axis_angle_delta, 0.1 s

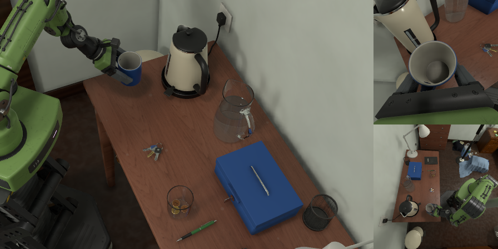R 211 444 151, 65 30 -70, 35 -93 -7, 79. Camera 658 -543 1409, -13 56 -82, 94 32 7

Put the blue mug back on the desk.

position: -3.4 2.8 -2.9; rotation: -0.30 -0.16 0.94 8.9; gripper: 7.0
